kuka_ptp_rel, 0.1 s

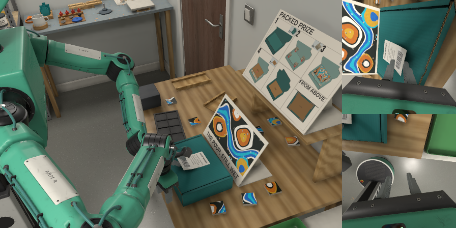R joints 75 69 -96 126 73 -77 43, 432 -322 190, 1 0 -100, 29 -96 1, 40. L joints 66 0 -108 89 21 -85 18, 554 -120 97, 70 2 -71, -71 -3 -70, 22. Torso joints 790. Base. Camera 296 -968 1020, 21 76 -62, 94 -33 -7

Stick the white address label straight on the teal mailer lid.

L: PTP_REL {A1 0.86, A2 0.50, A3 1.58, A4 0.64, A5 4.54, A6 0.40, A7 -1.84}
